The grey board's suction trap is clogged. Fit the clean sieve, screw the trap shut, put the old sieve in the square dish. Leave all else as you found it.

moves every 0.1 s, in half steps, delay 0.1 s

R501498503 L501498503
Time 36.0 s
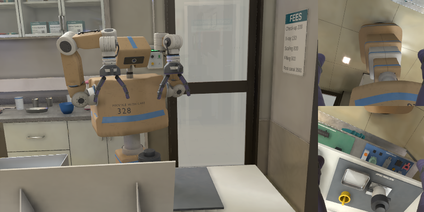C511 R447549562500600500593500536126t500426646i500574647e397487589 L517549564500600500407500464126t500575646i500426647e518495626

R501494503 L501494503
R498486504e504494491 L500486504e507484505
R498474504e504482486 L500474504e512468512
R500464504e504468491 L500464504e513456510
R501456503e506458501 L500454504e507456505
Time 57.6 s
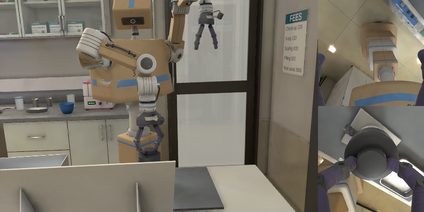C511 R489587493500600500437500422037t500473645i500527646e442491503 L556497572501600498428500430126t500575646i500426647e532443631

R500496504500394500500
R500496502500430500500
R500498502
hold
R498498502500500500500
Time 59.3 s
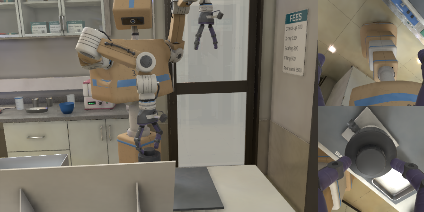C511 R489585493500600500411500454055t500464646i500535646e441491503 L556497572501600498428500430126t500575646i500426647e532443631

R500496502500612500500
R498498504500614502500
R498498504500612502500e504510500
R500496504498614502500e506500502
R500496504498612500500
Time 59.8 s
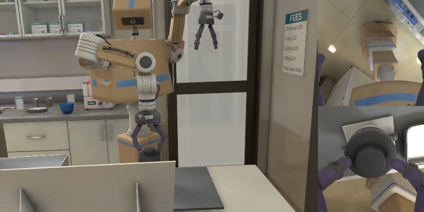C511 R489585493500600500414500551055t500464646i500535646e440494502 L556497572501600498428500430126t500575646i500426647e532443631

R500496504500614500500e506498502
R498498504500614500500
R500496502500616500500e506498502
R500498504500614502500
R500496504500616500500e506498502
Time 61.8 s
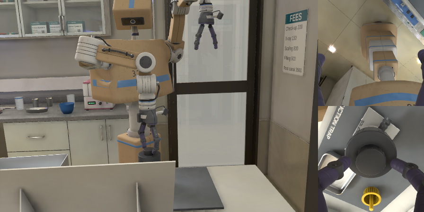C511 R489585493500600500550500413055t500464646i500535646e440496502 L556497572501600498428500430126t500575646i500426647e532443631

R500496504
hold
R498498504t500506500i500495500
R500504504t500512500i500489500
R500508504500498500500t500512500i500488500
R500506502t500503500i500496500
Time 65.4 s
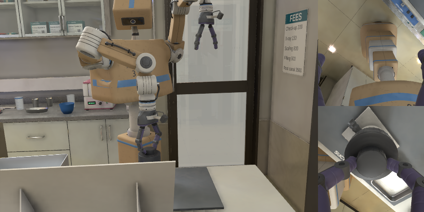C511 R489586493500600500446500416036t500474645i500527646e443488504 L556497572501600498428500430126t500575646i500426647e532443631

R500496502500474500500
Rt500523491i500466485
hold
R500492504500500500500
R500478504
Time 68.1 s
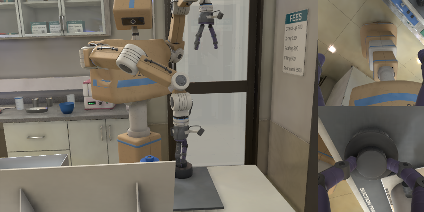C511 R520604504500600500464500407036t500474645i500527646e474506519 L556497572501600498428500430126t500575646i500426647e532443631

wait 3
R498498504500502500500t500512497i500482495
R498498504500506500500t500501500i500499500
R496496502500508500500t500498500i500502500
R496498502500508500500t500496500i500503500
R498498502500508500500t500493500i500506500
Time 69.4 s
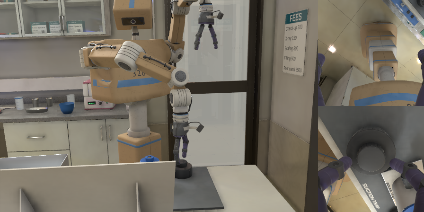C511 R519597503500600500458500409053t500465646i500534646e471500517 L556497572501600498428500430126t500575646i500426647e532443631

R449422487
R425438478500496500500
R410462471502496502500
R408482471502496502500
R417496474
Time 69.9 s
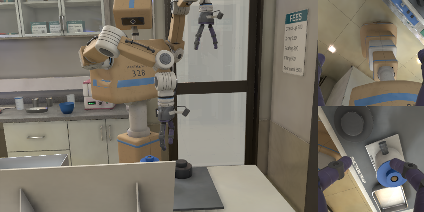C511 R499584496500600500462500408053t500465646i500534646e453488508 L556497572501600498428500430126t500575646i500426647e532443631

R433500482500496502500
R449500487
R464502492500496500500
R480500497
R492498500
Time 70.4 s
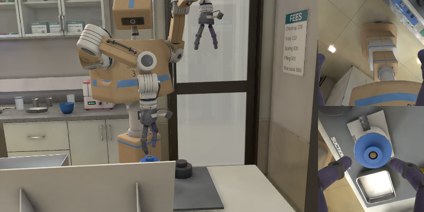C511 R489585493500600500464500407053t500465646i500534646e442488504 L556497572501600498428500430126t500575646i500426647e532443631

hold
hold
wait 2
R500508502t500505500i500496500
R500520502
R500530502i500495500
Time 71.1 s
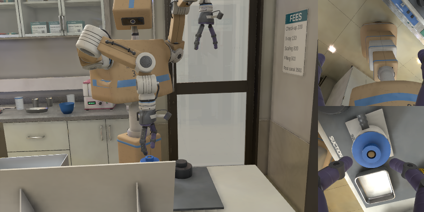C511 R489588493500600500464500407046t500469646i500531646e443489504 L556497572501600498428500430126t500575646i500426647e532443631

R498532502t500505500i500496500
R498526502i500496500
R500516504t500504500i500496500
R500506504t500504500i500496500
Rt500504500i500496500
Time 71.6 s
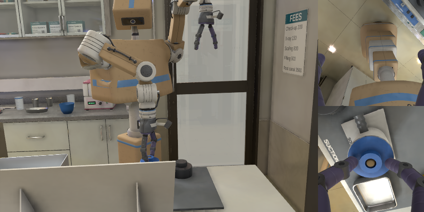C511 R489593493500600500464500407035t500475646i500526646e444493503 L556497572501600498428500430126t500575646i500426647e532443631

Rt500504500i500496500
Rt500504500i500496500
Rt500504500i500496500
Rt500499500i500499500
Rt500504498i500494498
Rt500509497i500486496
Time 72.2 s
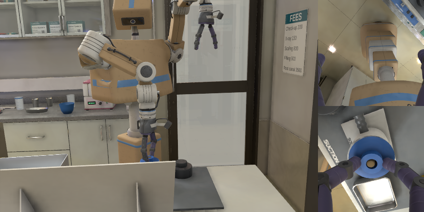C511 R489593492500600500464500407026t500479645i500522646e444493503 L556497572501600498428500430126t500575646i500426647e532443631

Rt500513495i500481493
Rt500512496
Rt500513496
hold
hold
R500478504500508500500
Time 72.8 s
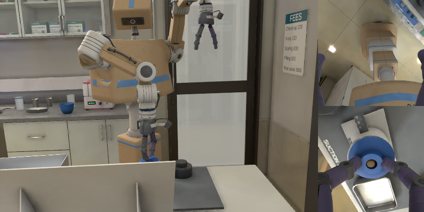C511 R489593493500600500464500407024t500480646i500521646e444493503 L556497572501600498428500430126t500575646i500426647e532443631

R498460500500514500500
R493446484500518500500
R486444465500520502500
R477458435500520502500
R469478413500518500500
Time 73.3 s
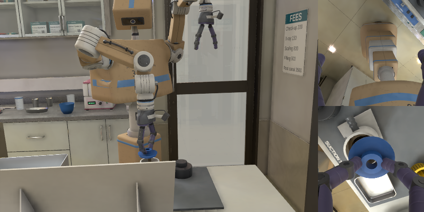C511 R486582482500600500449500414024t500480646i500521646e441488504 L556496572501600498428500430126t500575646i500426647e532443631

R467504402500518500500
R467528410498518500500
R474556427498518500500
R481576449498518500500
R488584469498518502500
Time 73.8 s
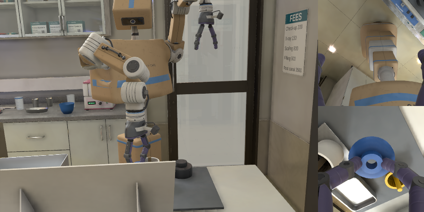C511 R480595462500600501436501423024t500480646i500521646e447500504 L556497572501600498428500430126t500575646i500426647e532443631

R493576486496518500500
R496568496496518500500
R498554502498518500500
R498540504498520500500
R500526506498518500500
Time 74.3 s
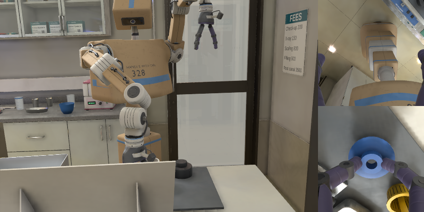C511 R479609461499600501425500434024t500480646i500521646e454515507 L556496572501600498428500430126t500575646i500426647e532443632

R500512506498510498500
hold
R496496504
hold
Rt500509497i500486496
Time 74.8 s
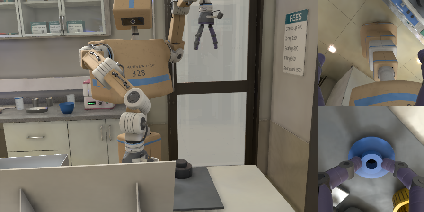C511 R479611461500600500422500437024t500480646i500521646e454517507 L556496572501600498428500430126t500575646i500426647e532443631

R498496506500504502500t500503499i500495499
R498496506500506502500t500499500i500501500
R498496506500508500500t500497500i500503500
R498494506498508500500t500495500i500504500
R498478506498504500500
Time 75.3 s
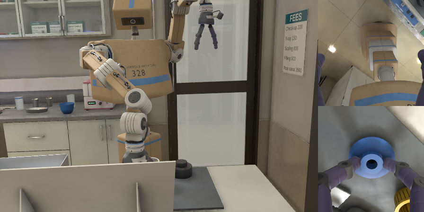C511 R479611460500600500419500442032t500476646i500525646e455518508 L556497572501600498428500430126t500575646i500426647e532443631

R498458508t500496500
R499438510500498500500
R501422516i500501500
R506412532502498500500
R511410550502498500500
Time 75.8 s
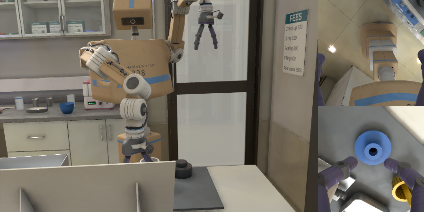C511 R480596463500600499419500441037t500473646i500526646e447503504 L556497572501600498428500430126t500575646i500426647e532443631

R518428571
R525450587502498502500
R525476591502498502500
R525490587502498500500
R522498575502498500500
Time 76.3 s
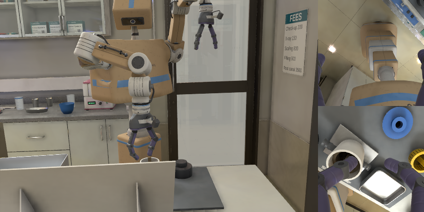C511 R486585484500600499421500439037t500473646i500527646e439494502 L556497572501600498428500430126t500575646i500426647e532443631

R519500561
R515504549502498500500
R510504538
R505502522500498500500
hold
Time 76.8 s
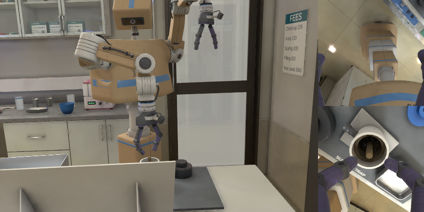C511 R489586493500600500422500438037t500473646i500527646e441494502 L556497572501600498428500430126t500575646i500426647e532443631

hold
hold
R498508502t500504500i500495500
R500520502
R500530502t500504500
R500532502500500500500t500504500i500496500
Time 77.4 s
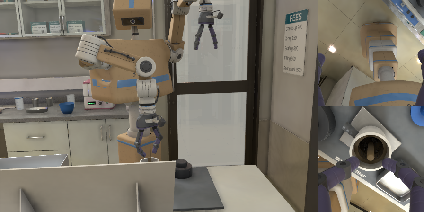C511 R489592493500600500422500438028t500477646i500522646e441497502 L556497572501600498428500430126t500575646i500426647e532443631

R498526502t500504500i500496500
R498516502t500504500i500496500
R500506504t500504500i500496500
Rt500504500i500496500
Rt500504500i500496500
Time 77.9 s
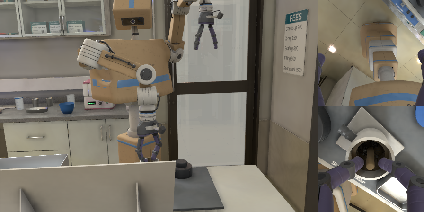C511 R489595492500600500422500438017t500483646i500517646e442499502 L556497572501600498428500430126t500575646i500426647e532443631

Rt500504500i500496500
Rt500504500i500496500
Rt500504500i500495500
Rt500499500i500495500
Rt500504498i500493497
R498494502t500510495i500486493
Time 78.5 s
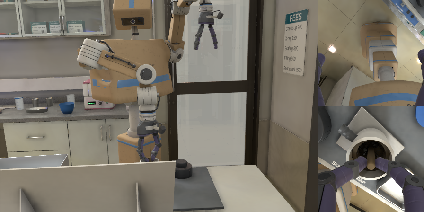C511 R489595492500600500422500438008t500487646i500511646e442499502 L556497572501600498428500430126t500575646i500426647e532443631

R500480504t500515493i500482490
R500462504
R500440504
R494426504i500482492
R471424512
